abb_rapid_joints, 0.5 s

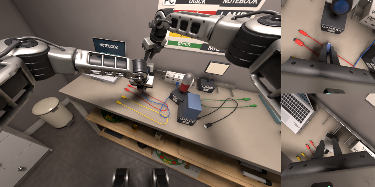R joints 100 10 -99 48 -80 66 7, 656 -46 173, 36 22 -91, 53 -85 0, 26. L joints 93 13 -107 91 -117 63 75, 528 -18 54, 49 -12 -87, -22 -97 0, 11. Torso joints 348. Base. Head 0 46. Camera 121 0 422, 70 0 -72, 0 -100 0
T_ROB_R: MoveAbsJ [100.4,9.8,-99.2,48.4,-80.2,66.4,6.5], vmax, fine, tool0;
T_ROB_R: g_MoveTo 26.0;
T_ROB_L: MoveAbsJ [93.4,13.2,-106.7,90.9,-117.1,63.1,75.2], vmax, fine, tool0;
T_ROB_L: g_MoveTo 11.3;
Set_torso [347.7];
Set_base [0.0,0.0,0.0];
Set_head [0.0,45.9];

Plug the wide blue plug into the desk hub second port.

T_ROB_R: MoveAbsJ [98.9,10.1,-99.8,49.3,-81.0,64.8,7.1], vmax, fine, tool0;
T_ROB_R: g_MoveTo 0.0;
T_ROB_L: MoveAbsJ [89.8,8.7,-106.8,78.6,-116.5,59.3,69.3], vmax, fine, tool0;
T_ROB_L: g_MoveTo 0.0;
Set_head [-0.1,45.8];
